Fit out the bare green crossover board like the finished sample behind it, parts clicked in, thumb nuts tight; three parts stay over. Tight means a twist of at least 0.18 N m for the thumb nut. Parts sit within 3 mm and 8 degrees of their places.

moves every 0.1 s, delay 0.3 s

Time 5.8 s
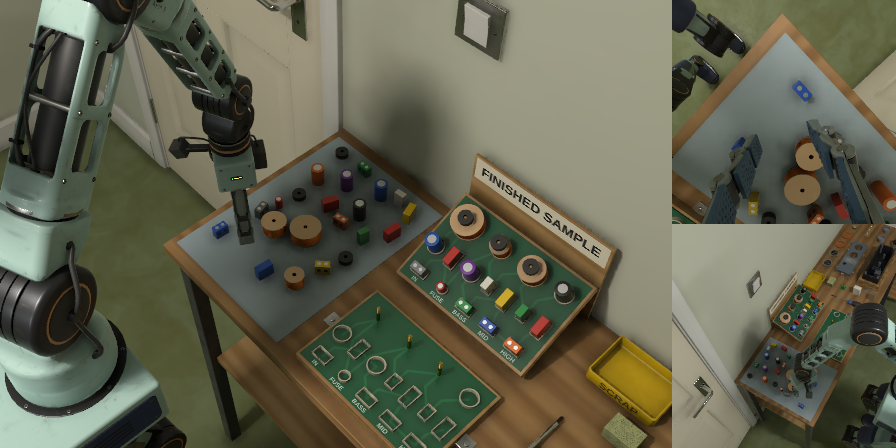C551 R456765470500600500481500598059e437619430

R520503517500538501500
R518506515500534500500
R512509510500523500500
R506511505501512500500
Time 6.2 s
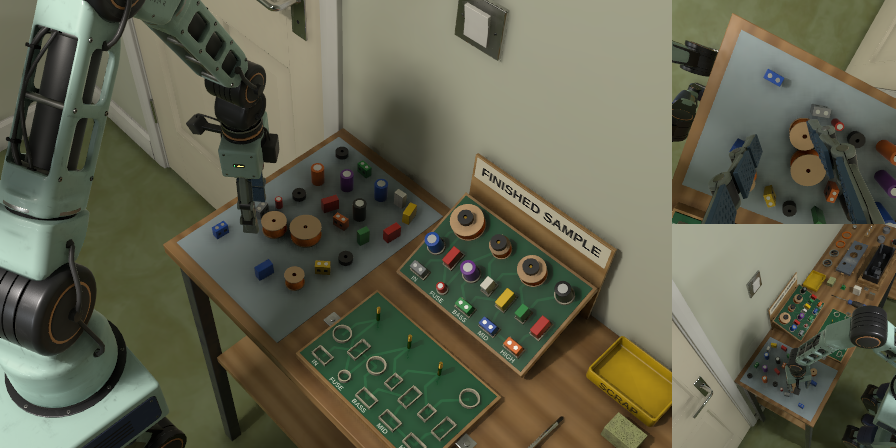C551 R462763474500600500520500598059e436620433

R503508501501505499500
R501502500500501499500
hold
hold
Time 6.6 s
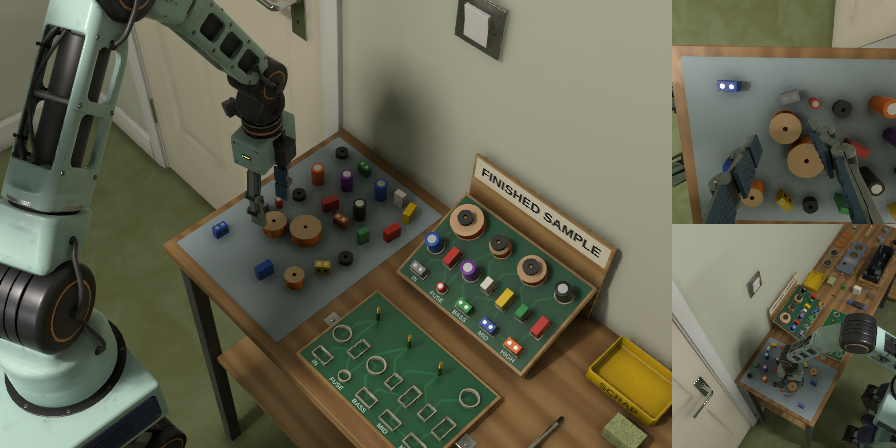C551 R468767479499600500554501584059e437625438

R500507500
R499513500
R500517500
R500518500
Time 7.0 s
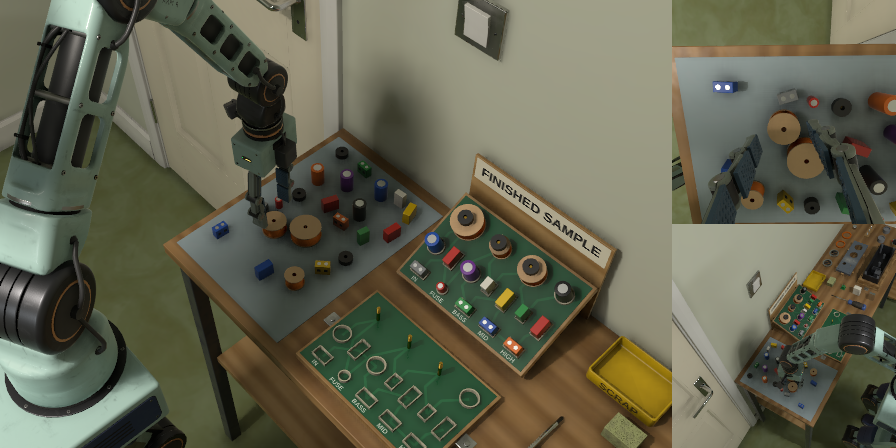C551 R468767479500600500555501583059e436626439

R500515500
R500511500500500500460
R500505500501500500460
R500502500501500500460
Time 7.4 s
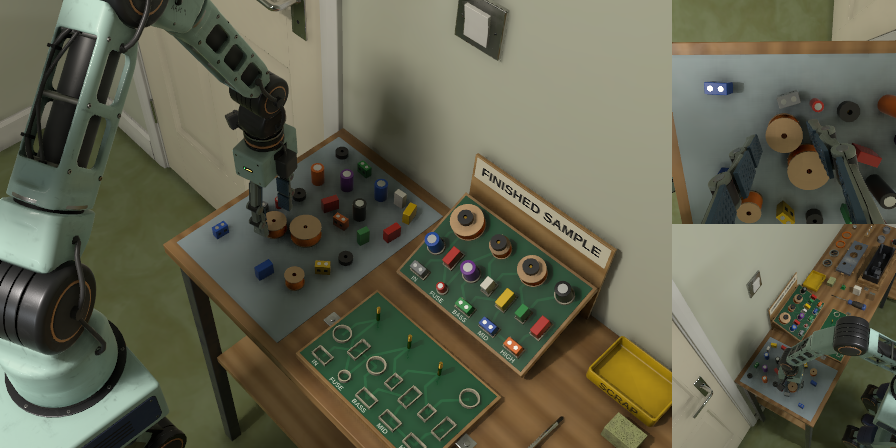C551 R468774479500600499555501583059e438630442

R500500500500500500460
R500500500500500500490
R500500500500500500490
R500498500500500500490
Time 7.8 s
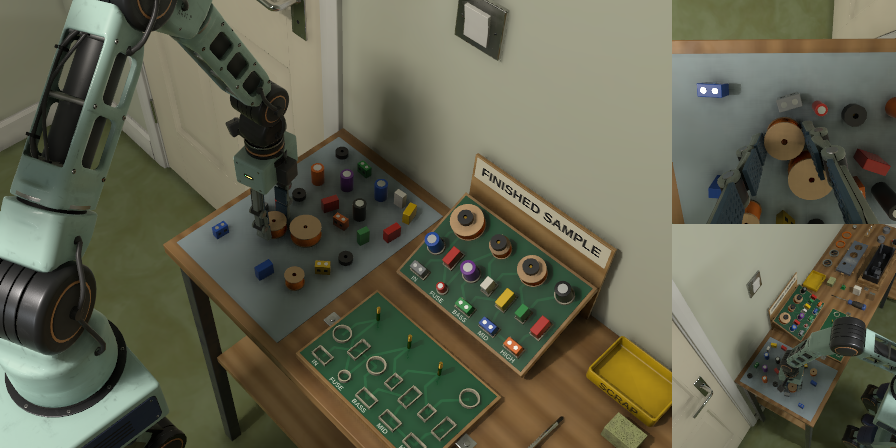C551 R468777479500600500555500583043e440631443

R500489500
R501478499
R506467494500498500500
R512465486500495500500
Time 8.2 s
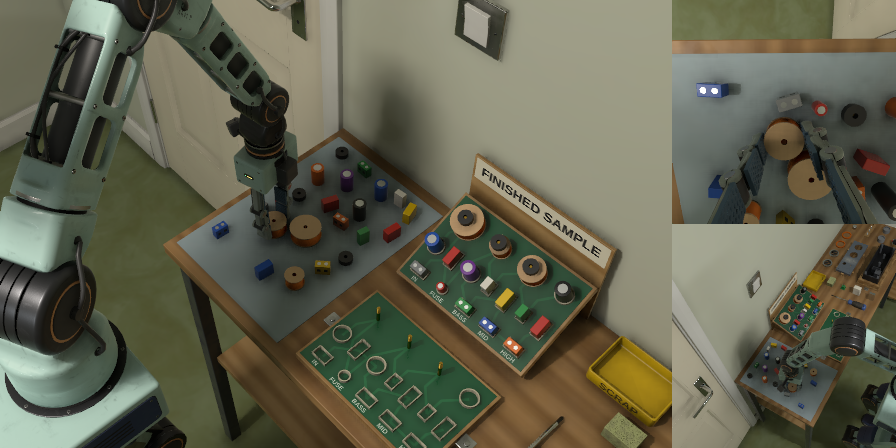C551 R468777479500600500555500583043e439631443

R524475473500489500500
R534489462499485500500
R540497456499483500500
R543499453499481500500
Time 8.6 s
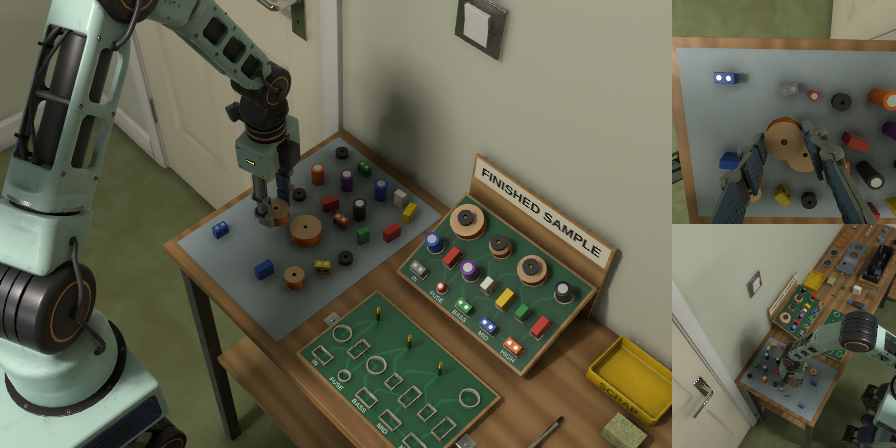C551 R470764476500600500552500585043e437623436

R543499453500481500500
R543499452500481500500
R544500451499481500500
R542500453499481500500
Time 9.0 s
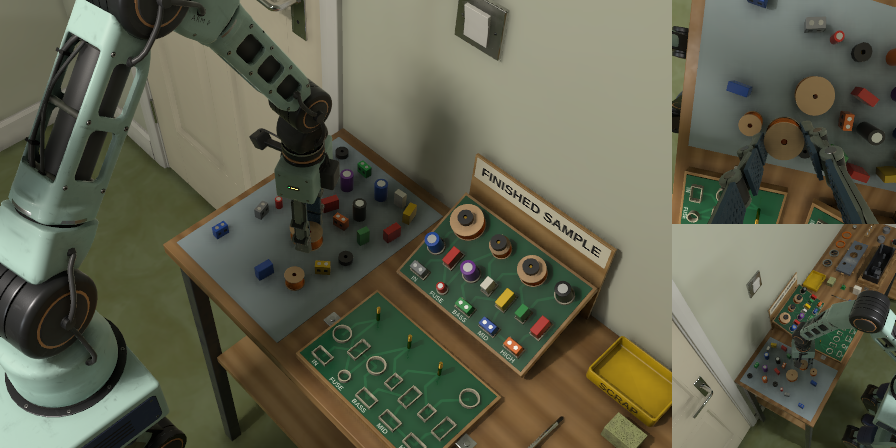C551 R487762458500600500529500596043e448620424

R542500454500481500500
R542499453500481499500
R544499452500481499500
R542499453500482499500
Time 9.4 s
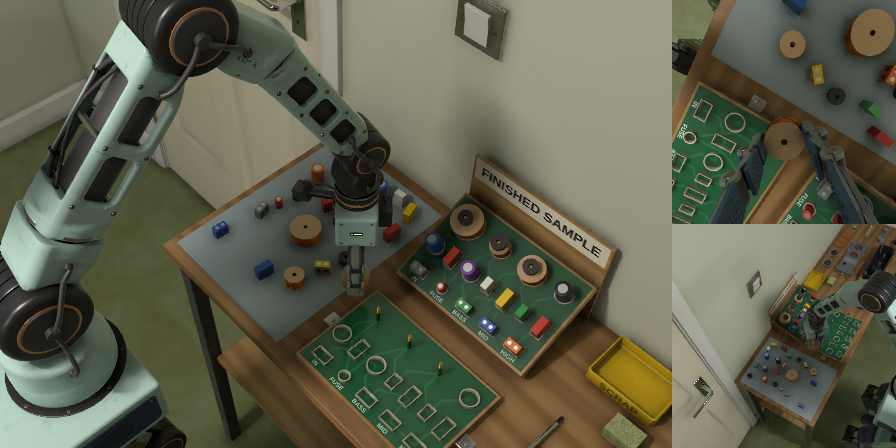C551 R505762436499600500500500600043e461620411

R539500457500483500500
R534501462499485500500
R524502473499489499500e513509480
R512504486500494499500
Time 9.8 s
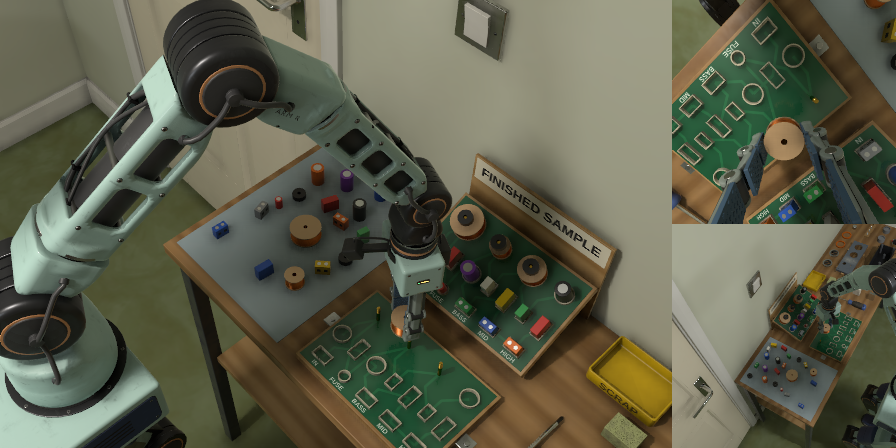C551 R524762415499600500471499596043e472623396

R504502496
R501501500
hold
hold
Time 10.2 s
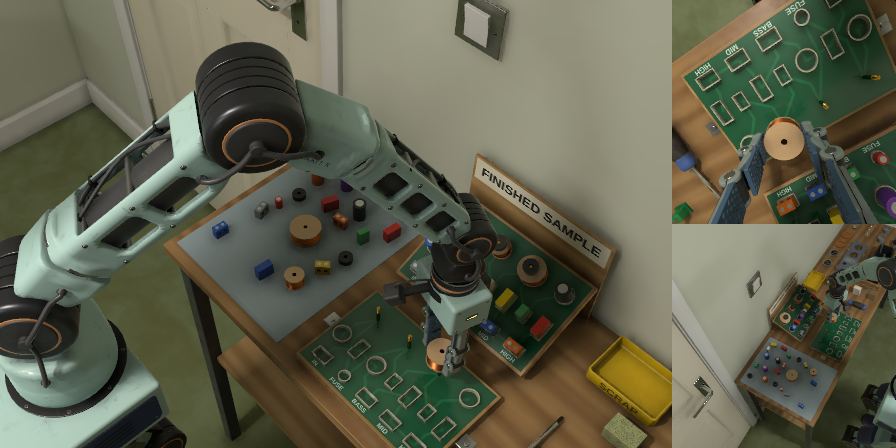C551 R534763403499600500456499590043e478627387

hold
R499501501
R499503501
R499505500
R500505500
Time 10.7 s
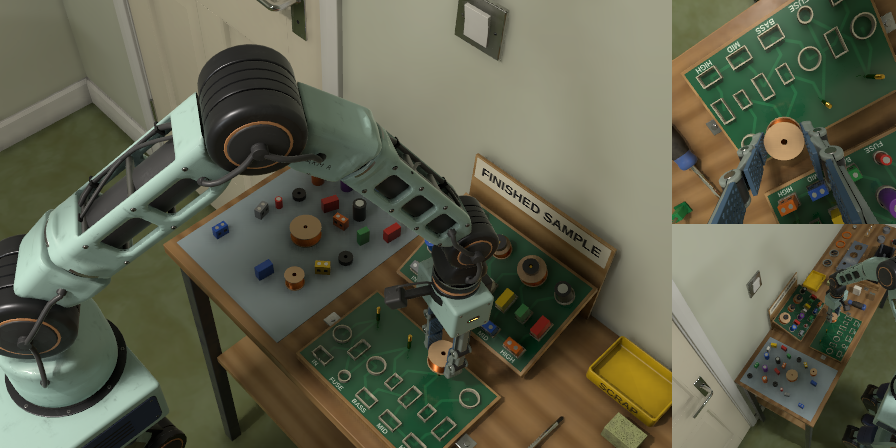C551 R534763403500600500456500590043e478628387

R500505500
R500505500
R500505500
R500505500
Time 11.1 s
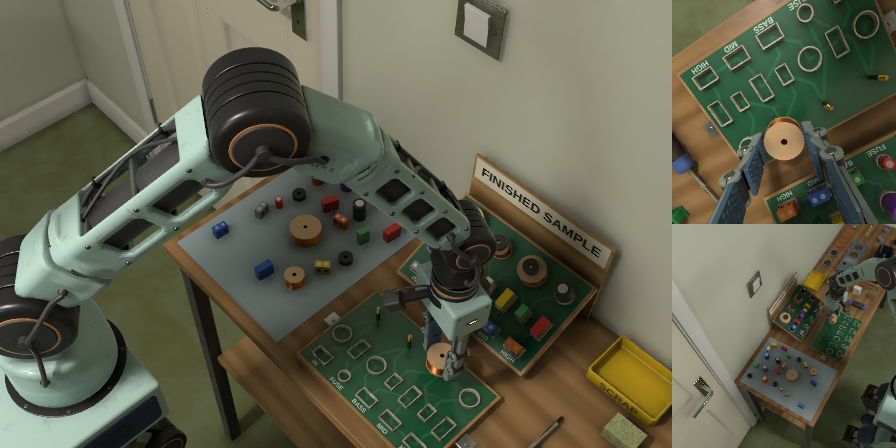C551 R534766403499600500456500590043e479629388

R500505500
R500505500
R500505500
R500505500
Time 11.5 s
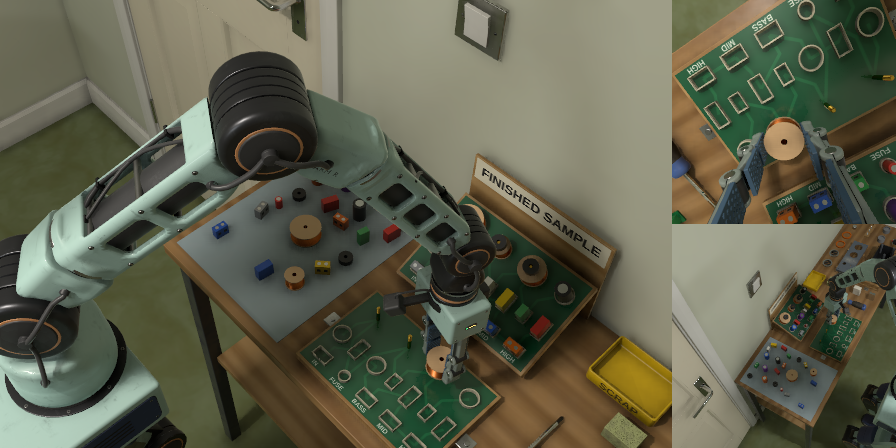C551 R534768403499600500456500590043e480630388

R500505500
R500505500
R500505500
R500504500
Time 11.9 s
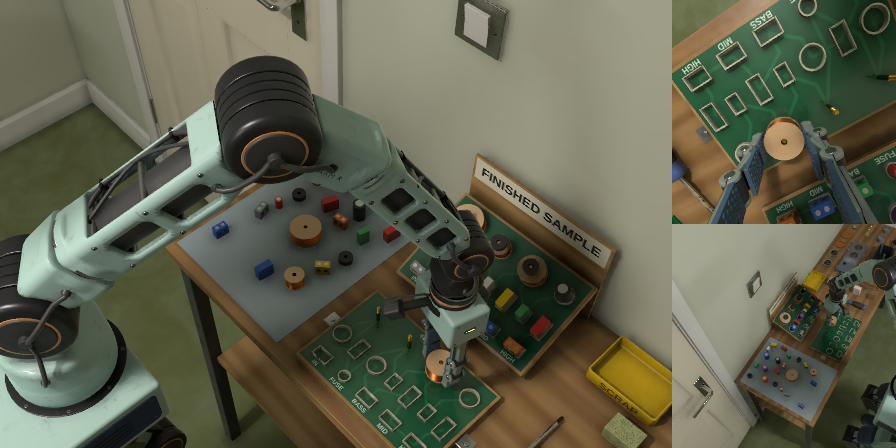C551 R534771403499600500456500590043e481632388

R500504500
R500503500
R500502500
hold
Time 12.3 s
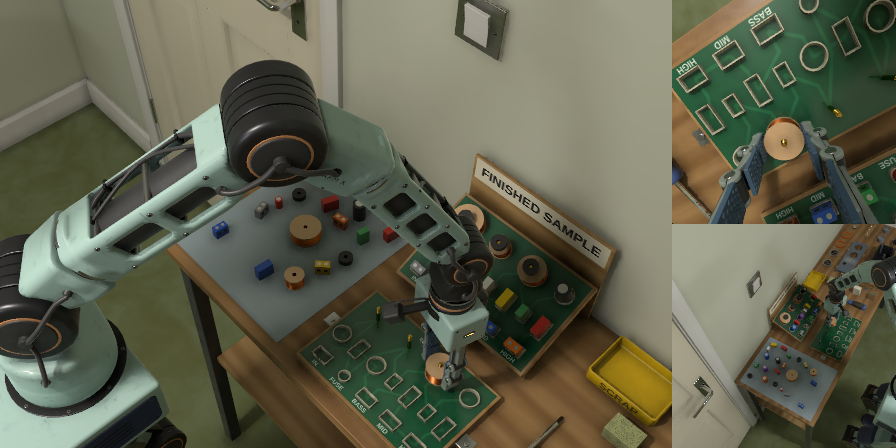C551 R534773403499600500456500590043e482633388

hold
R500500500
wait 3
R500500500500500500510
R500500500500500500507
hold
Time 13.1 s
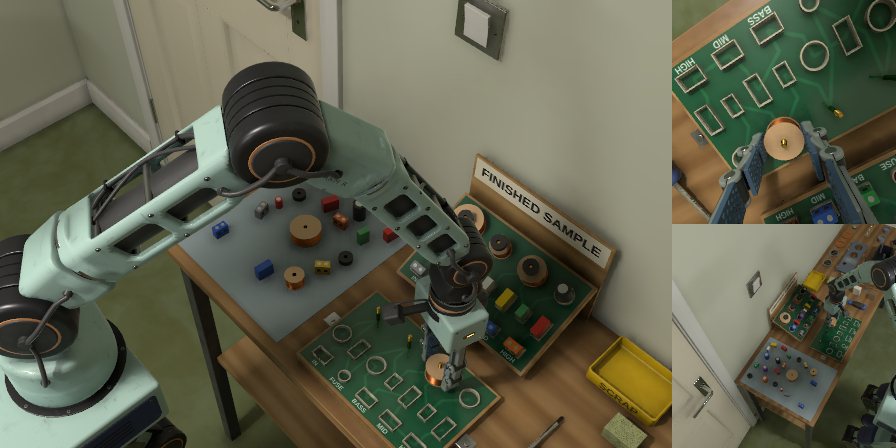C551 R534773403499600500456500590043e483634388

hold
R500497500
R500490500
R499483500500499500500
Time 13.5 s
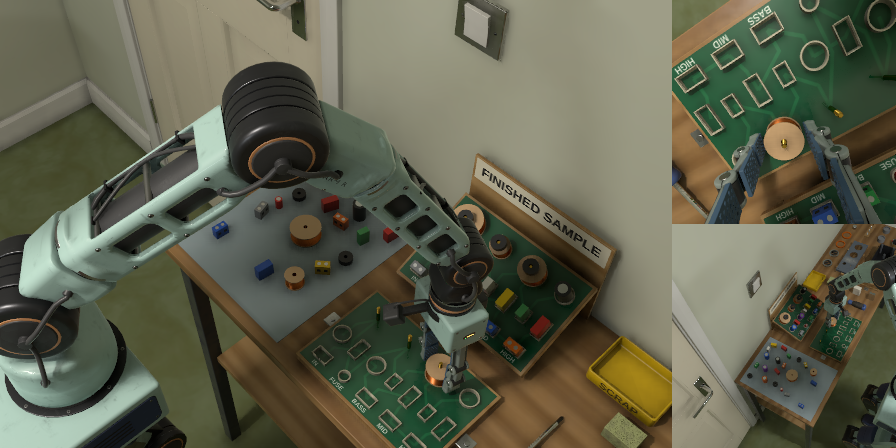C551 R534773403499600500456499590050e483634388

R498477501
R493480505
R483489514
R472497523500500500497
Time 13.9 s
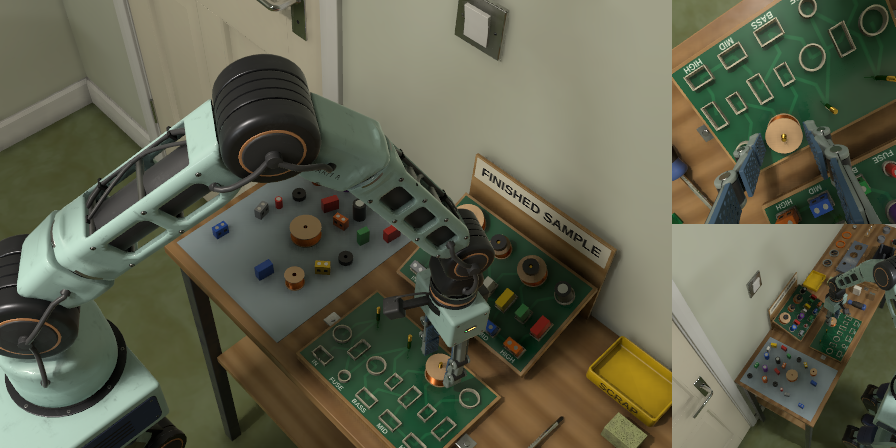C551 R534768403500600500455500589050e481631388

R462500530
R456500535
R453500537
R453500537
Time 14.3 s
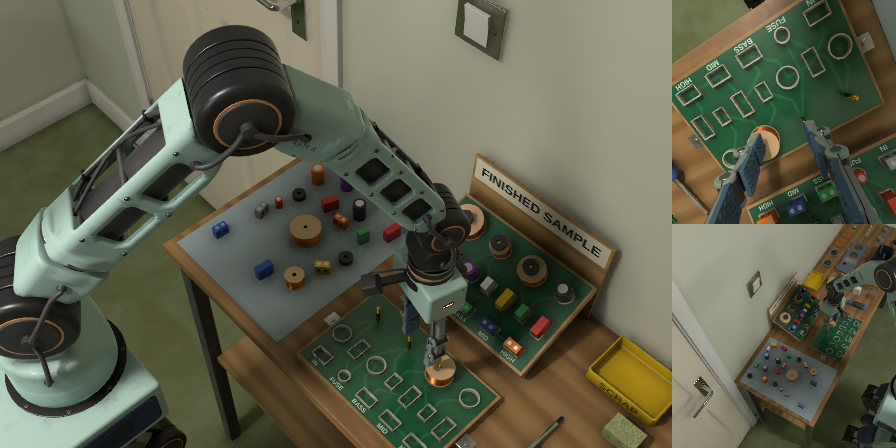C551 R525764411500600500455500589049e475625391

R453500537
R453500538
R453500538
R455500535
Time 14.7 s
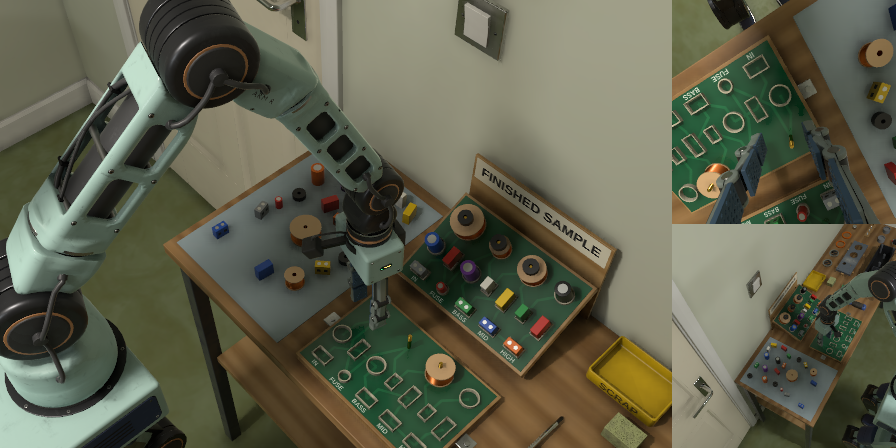C551 R505764427500600500455500589047e466620401

R459502532
R467505526
R480508516
R491508507
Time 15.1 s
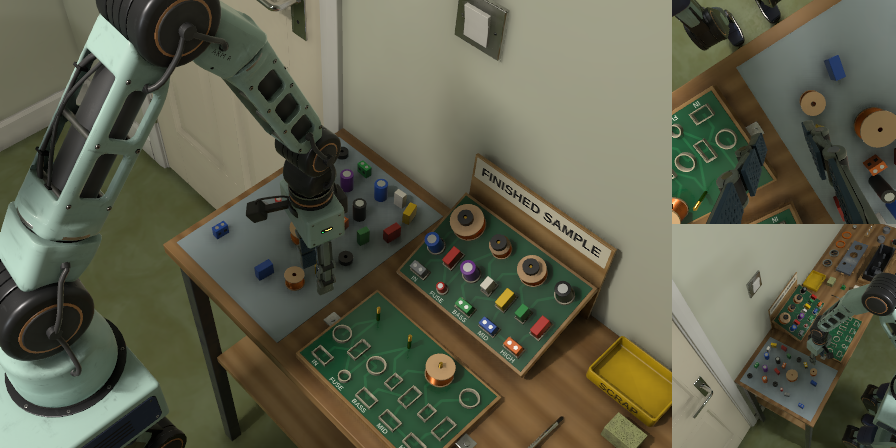C551 R485764443500600500455500589047e455617412

R497505503
hold
hold
hold
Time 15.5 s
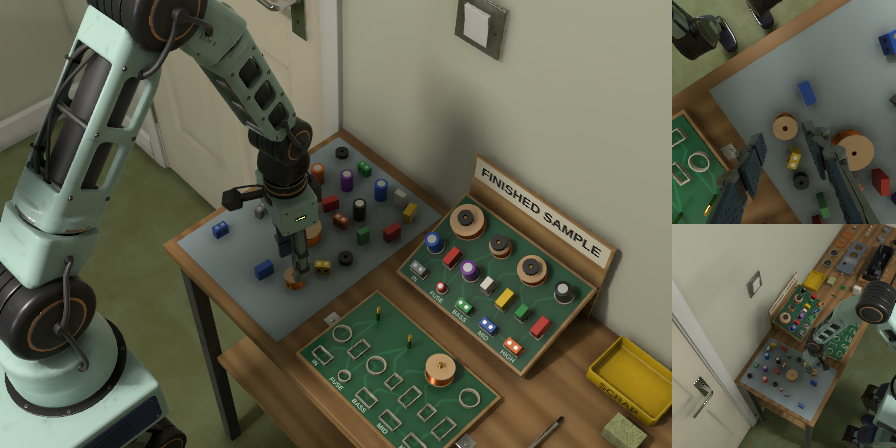C551 R478767449500600500455500589047e451618419

R500506500
R500513500
R501518500
R500519500
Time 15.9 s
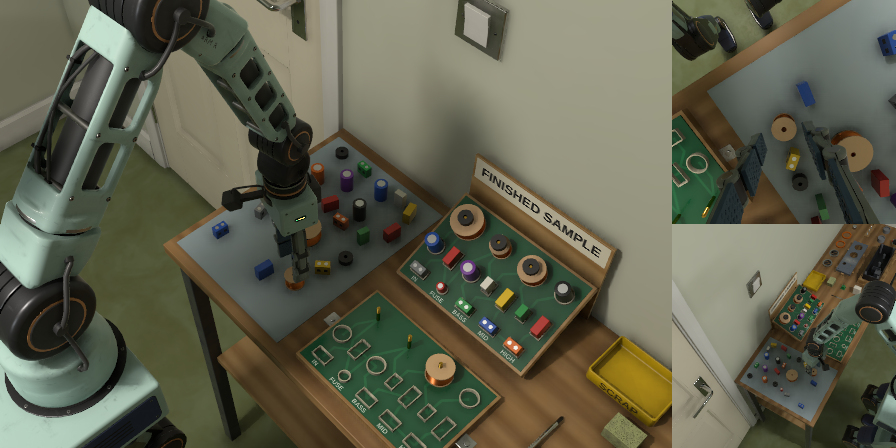C551 R477767450500600500455500589047e452618419

R500515500
R500510500500500500460
R500504500500500500460
R500501500500500500460
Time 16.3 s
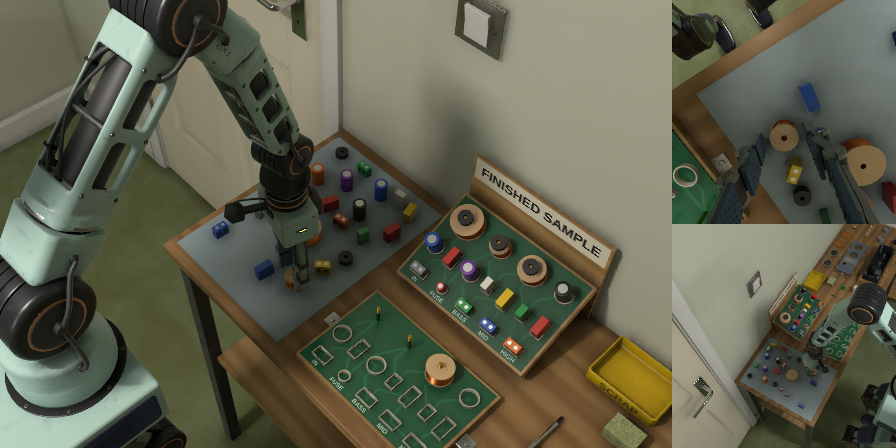C551 R477775449500600500455500589047e455623423

R500500500500500500460
hold
hold
R500498500
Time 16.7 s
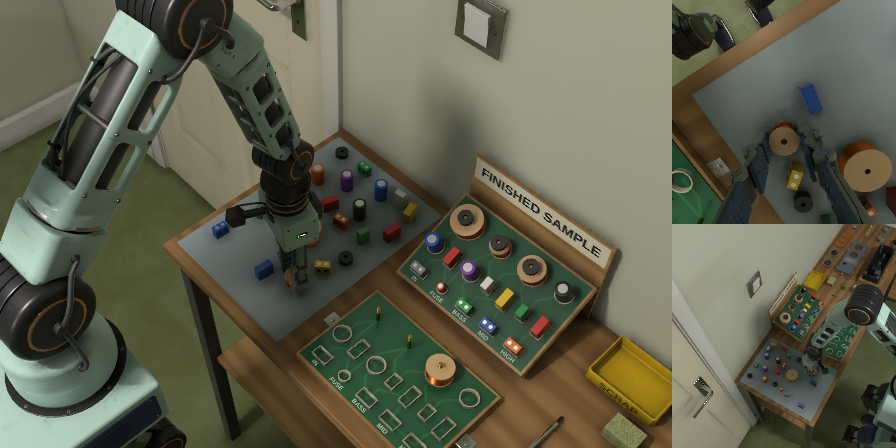C551 R477777449499600500455500589033e457625425

R500489500
R501478499
R505468497
R511466493
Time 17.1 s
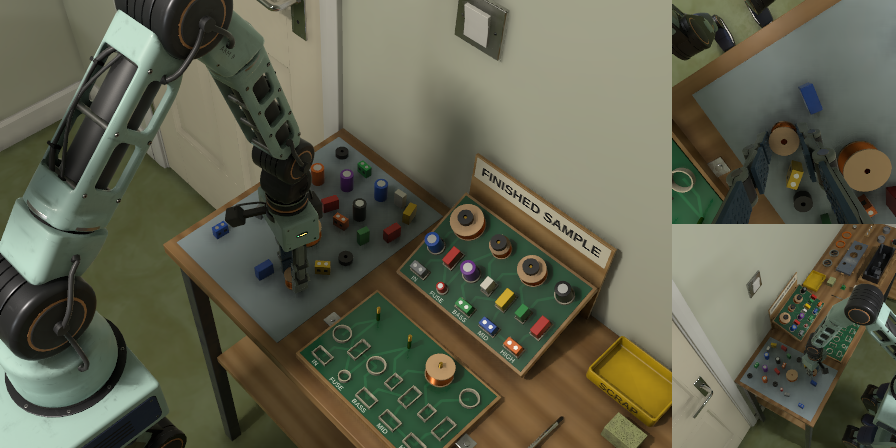C551 R477776449499600500455500589032e456625424

R524477482
R538489472
R547497466
R551500464
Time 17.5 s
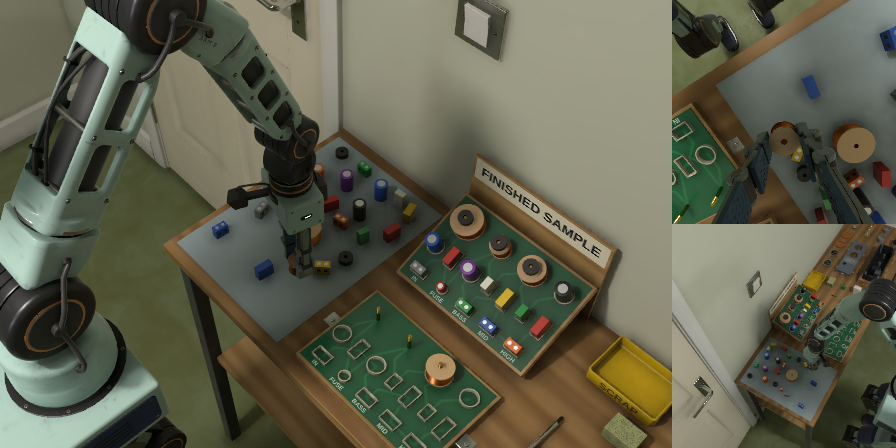C551 R481763447500600500455500589032e452617417

R552500462
R551500463
R549500465
R543501469e521511479
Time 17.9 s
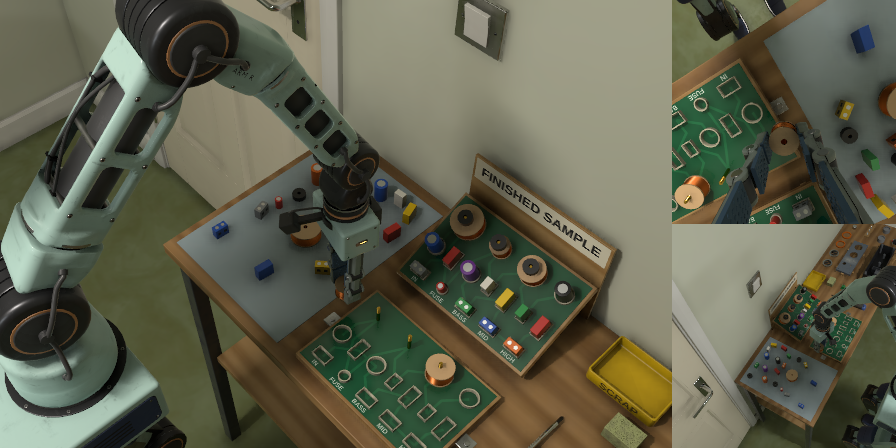C551 R502761432499600500455499589032e461617406

R529503479
R515504489
R505503496500500499500
R502501499
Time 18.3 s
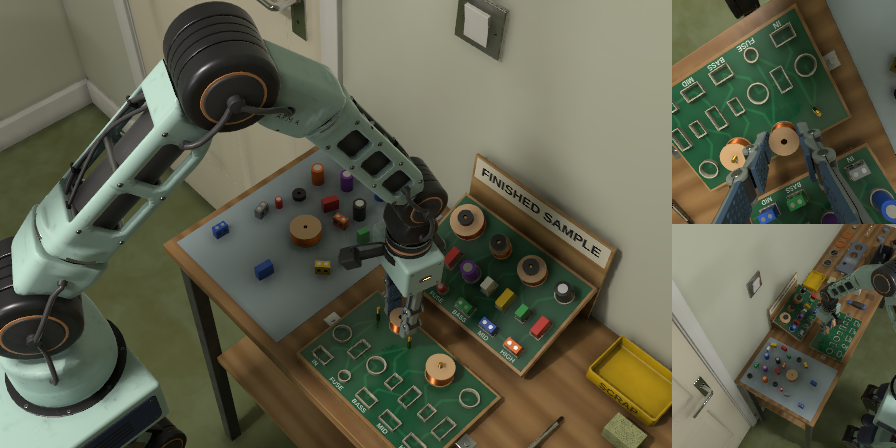C551 R521762417499600500455499589032e471622396

hold
hold
hold
R500501500
R500503500
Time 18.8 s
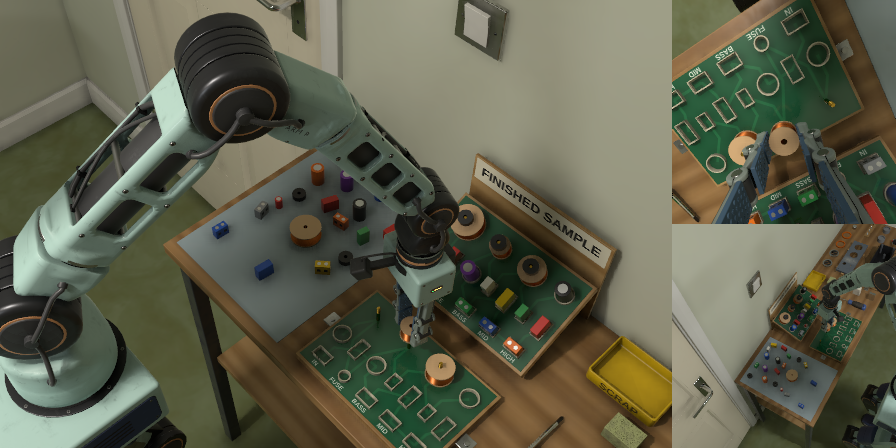C551 R523763415499600500455499589032e473624394

R500505500
R500506500
R500506500
R500505500
R500505500
